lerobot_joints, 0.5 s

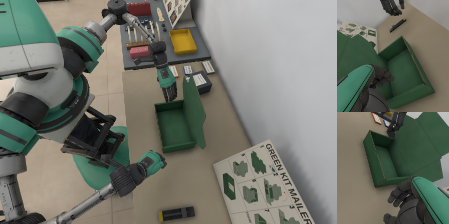R joints 68 49 -52 108 86 -73 -26, 497 -105 945, 7 -2 -100, 27 96 0, 21, tips 15 29 124, 21 65 125, 4 65 125, -12 66 122, -27 68 109. L joints 65 92 -57 129 97 -51 -17, 422 255 941, 6 3 -100, -64 77 -2, 78, tips 15 0 124, 21 -93 126, 4 -93 125, -13 -93 121, -27 -92 108. Torso joints 219. Base. Camera 602 -237 1645, -15 48 -86, 94 34 2
{"right_j1.pos": 68.3, "right_j2.pos": 49.0, "right_j3.pos": -52.2, "right_j4.pos": 107.7, "right_j5.pos": 86.5, "right_j6.pos": -73.0, "right_j7.pos": -26.1, "right_grip.pos": 22, "right_thumb_x.pos": 14.9, "right_thumb_y.pos": 28.9, "right_thumb_z.pos": 124.1, "right_index_x.pos": 21.1, "right_index_y.pos": 65.0, "right_index_z.pos": 125.1, "right_middle_x.pos": 4.1, "right_middle_y.pos": 65.1, "right_middle_z.pos": 125.5, "right_ring_x.pos": -12.3, "right_ring_y.pos": 66.2, "right_ring_z.pos": 121.7, "right_little_x.pos": -27.1, "right_little_y.pos": 68.3, "right_little_z.pos": 109.1, "left_j1.pos": 64.8, "left_j2.pos": 92.2, "left_j3.pos": -56.6, "left_j4.pos": 129.0, "left_j5.pos": 97.0, "left_j6.pos": -50.9, "left_j7.pos": -16.5, "left_grip.pos": 81, "left_thumb_x.pos": 14.9, "left_thumb_y.pos": -0.1, "left_thumb_z.pos": 124.3, "left_index_x.pos": 20.8, "left_index_y.pos": -93.2, "left_index_z.pos": 125.8, "left_middle_x.pos": 3.5, "left_middle_y.pos": -93.4, "left_middle_z.pos": 125.2, "left_ring_x.pos": -12.8, "left_ring_y.pos": -93.4, "left_ring_z.pos": 121.3, "left_little_x.pos": -26.8, "left_little_y.pos": -92.2, "left_little_z.pos": 108.1, "t1.pos": 219.4, "forward.pos": 0.0, "left.pos": 0.0, "turn_left.pos": 0.0}

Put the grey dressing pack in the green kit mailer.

{"right_j1.pos": 68.4, "right_j2.pos": 48.9, "right_j3.pos": -52.2, "right_j4.pos": 107.6, "right_j5.pos": 86.5, "right_j6.pos": -73.1, "right_j7.pos": -26.1, "right_grip.pos": 22, "right_thumb_x.pos": 15.0, "right_thumb_y.pos": 28.7, "right_thumb_z.pos": 124.1, "right_index_x.pos": 21.1, "right_index_y.pos": 64.8, "right_index_z.pos": 125.2, "right_middle_x.pos": 4.1, "right_middle_y.pos": 64.2, "right_middle_z.pos": 125.0, "right_ring_x.pos": -12.3, "right_ring_y.pos": 66.7, "right_ring_z.pos": 121.7, "right_little_x.pos": -27.2, "right_little_y.pos": 68.6, "right_little_z.pos": 109.1, "left_j1.pos": 65.9, "left_j2.pos": 112.5, "left_j3.pos": -64.1, "left_j4.pos": 133.5, "left_j5.pos": 97.7, "left_j6.pos": -39.8, "left_j7.pos": -7.7, "left_grip.pos": 82, "left_thumb_x.pos": 14.9, "left_thumb_y.pos": 0.0, "left_thumb_z.pos": 124.3, "left_index_x.pos": 20.8, "left_index_y.pos": -93.2, "left_index_z.pos": 125.7, "left_middle_x.pos": 3.6, "left_middle_y.pos": -93.5, "left_middle_z.pos": 125.2, "left_ring_x.pos": -12.8, "left_ring_y.pos": -94.0, "left_ring_z.pos": 121.2, "left_little_x.pos": -27.6, "left_little_y.pos": -95.7, "left_little_z.pos": 107.1, "t1.pos": 219.0, "forward.pos": -0.1, "left.pos": 0.2, "turn_left.pos": 0.0}
